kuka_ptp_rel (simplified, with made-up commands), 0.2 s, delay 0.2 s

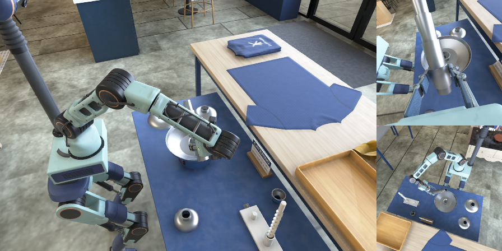R joints 43 45 9 73 26 94 -137, 489 -171 255, -8 70 -71, 99 11 0, 54. Torso joints 303. Base. Camera 305 -819 991, 16 71 -68, 97 -25 -4

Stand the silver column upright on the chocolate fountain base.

PTP_REL {A1 0.68, A2 -1.03, A3 -0.20, A4 6.60, A5 6.87, A6 -2.55, A7 -0.74}
GRIP(42.4)
